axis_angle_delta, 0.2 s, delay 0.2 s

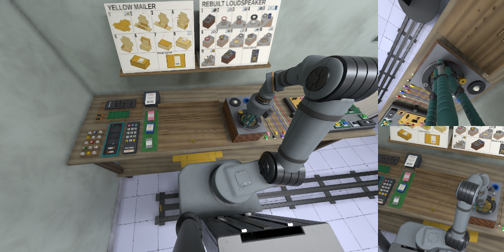R 376 -212 990, -1 0 -100, 17 99 0, 22. Base. Camera 8 162 1615, 52 -5 -85, -10 -100 0

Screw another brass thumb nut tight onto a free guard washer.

position: 0.1 0.0 0.0; rotation: 0.00 0.00 1.00 23.5; gripper: 3.5
base: 0.0 0.0 0.0
